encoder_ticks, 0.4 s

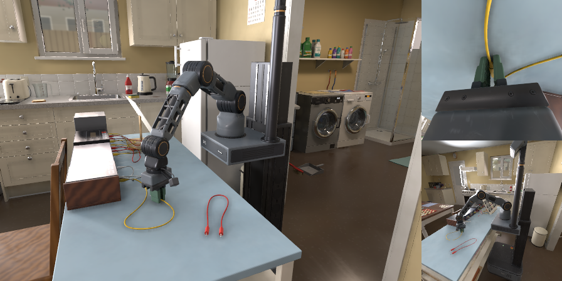R joints -32 57 82 0 41 93, 509 284 13, 0 0 -100, 87 49 0, 11. Torso joints 527. Base. Camera 704 1126 472, -41 -87 -28, -90 43 1
1680,2699,2975,2048,2518,3107,11,527,0,0,2048

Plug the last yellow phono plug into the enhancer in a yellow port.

1698,2585,3060,2048,2545,3040,0,527,0,0,2048
